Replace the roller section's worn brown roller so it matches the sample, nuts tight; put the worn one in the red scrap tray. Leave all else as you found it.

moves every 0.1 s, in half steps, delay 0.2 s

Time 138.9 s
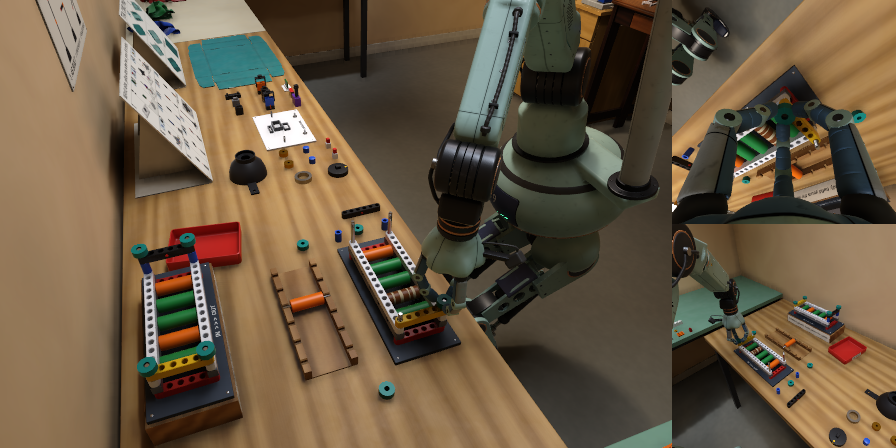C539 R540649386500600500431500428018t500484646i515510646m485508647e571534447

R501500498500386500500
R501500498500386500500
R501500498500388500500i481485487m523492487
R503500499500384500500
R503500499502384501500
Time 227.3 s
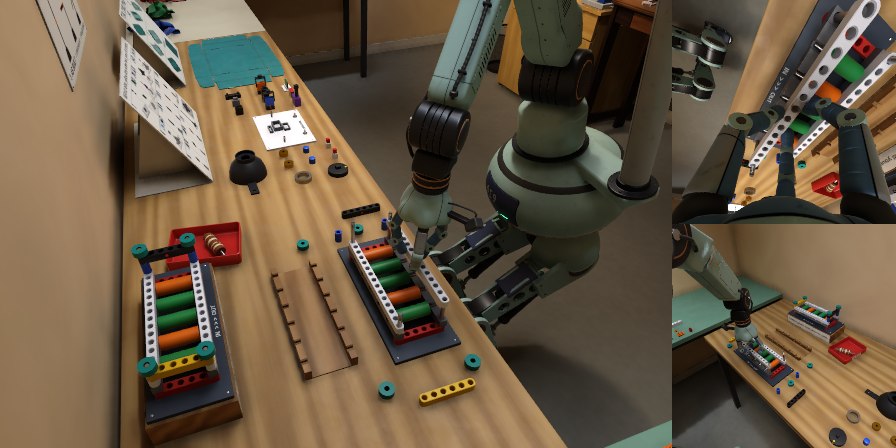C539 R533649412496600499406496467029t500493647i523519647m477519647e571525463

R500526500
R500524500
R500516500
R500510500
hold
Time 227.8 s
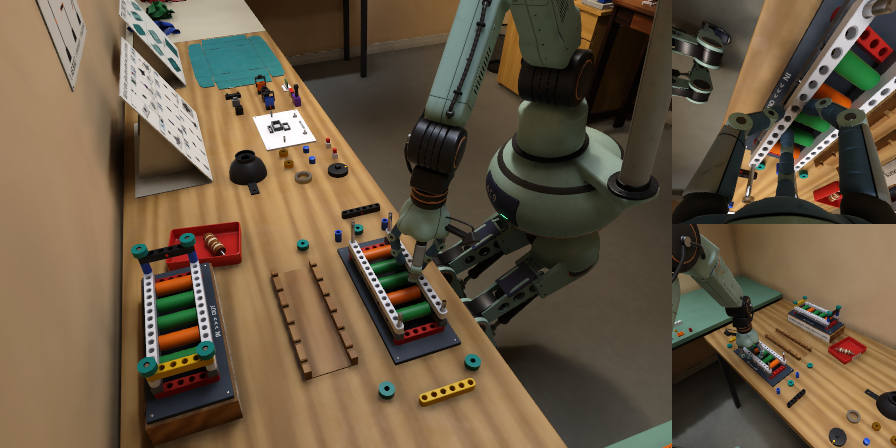C539 R533656412496600499406496467029t500493647i523519647m477519647e568529459

hold
Rt500508496i500496499m500496499
Rt500503499i500498500m500498500
R498500499t500499500i501500500m499500500
R496500500t500497500i503501500m497501500
R496502500t500495500i505502500m495502500
R497500498t500480499i509502500m491502500
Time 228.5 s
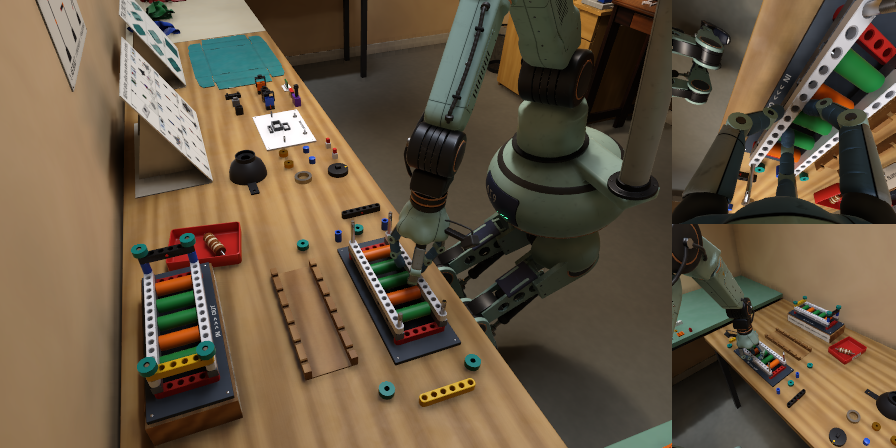C539 R533657412496600499406496467030t500491647i524520647m477520647e567529459

R495500497t500479498i505499500m496499499
R495500497t500486499i500496500m501495499
R494500499t500497500i499495500m502495500
R494500499t500503501m504495500
Ri498497500m505496500
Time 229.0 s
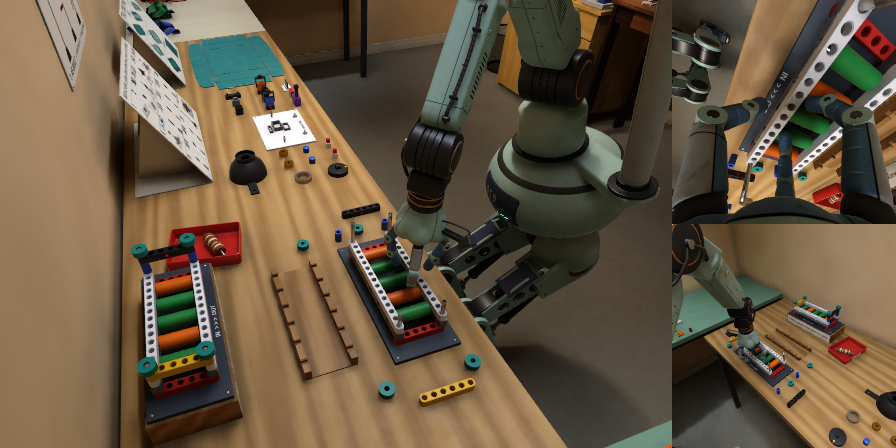C539 R531657411496600499406495467049t500471646i529518647m471518647e567530459

Ri496498500
Ri495498500
Ri496498500
R500498500
R500484500
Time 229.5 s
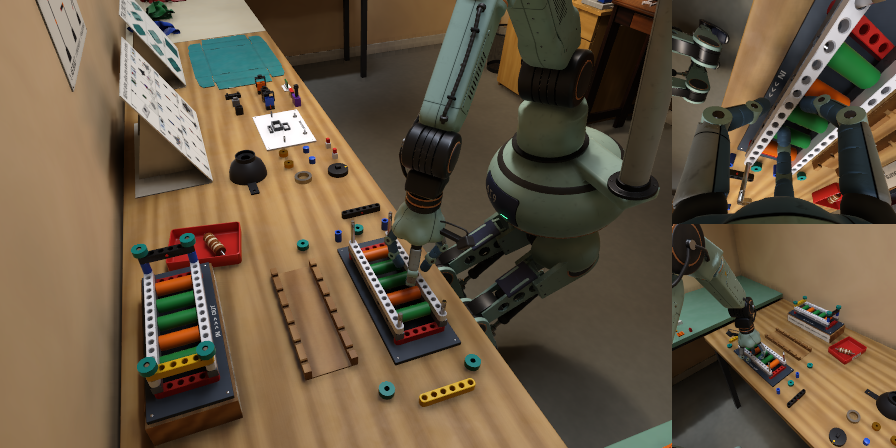C539 R531657411496600499406496467038t500474647i525514647m477514647e567530458

R501466498500498500500
R502458488500490500500
R502458471500478500500
R506464446501458498500
R510472425501442498500
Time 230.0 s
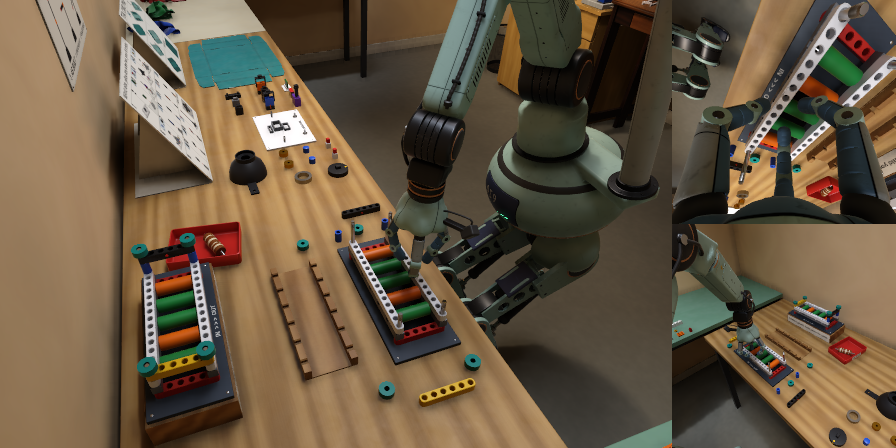C539 R531650410496600499407495462037t500474647i523513647m477513647e569527461

R513482413501434498500
R512488410501432498500
R511496407501430498500
R511502407501430498500
R512508410501430498500
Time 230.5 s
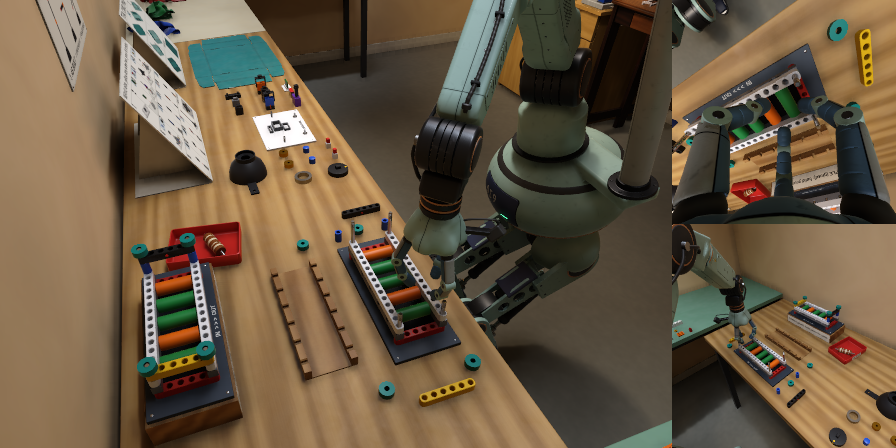C539 R534644388498600498443498418037t500474647i523513647m477513647e570531453

R513514413501430498500
R511524412502430501500
R512534415502434501500
R511544428500446500500
R507554444499456502500
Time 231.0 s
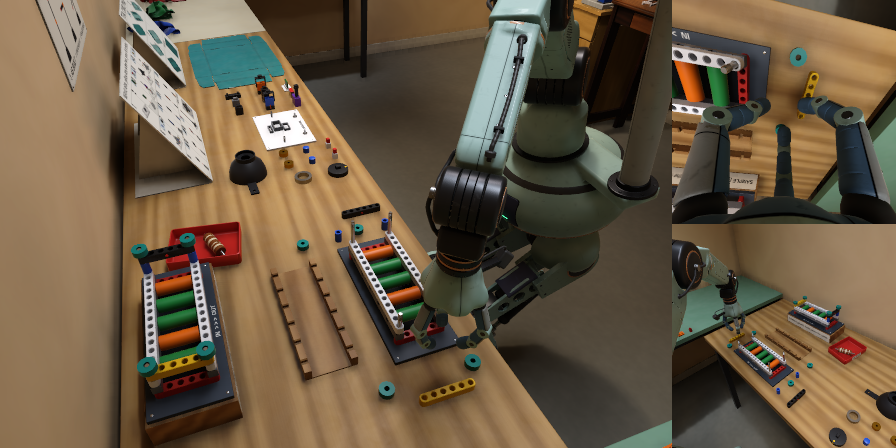C539 R537648364500600500505500400037t500474647i523513647m477513647e569546436

R504548468499474502500
R501536487497490501500
R500518496
R500506500500500500500
hold
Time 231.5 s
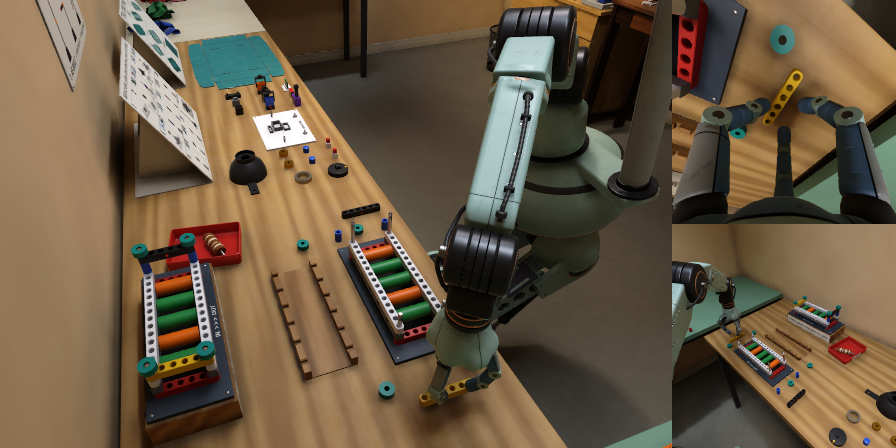C539 R539659353500600500533500405037t500474647i523513647m477513647e569560425

hold
hold
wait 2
R500512500
R501524498500502500500
R499528497
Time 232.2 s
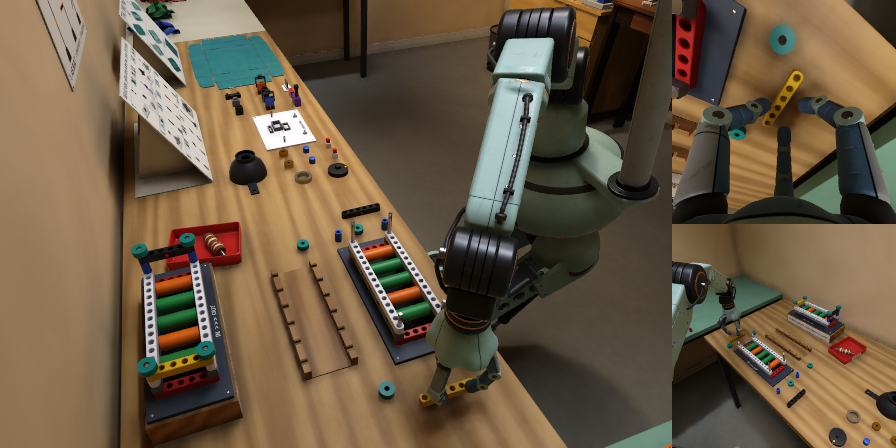C539 R539660353500600501533501405037t500474647i523513647m477513647e569560425

R498526499
R500520504
R499510506
R497504505
hold
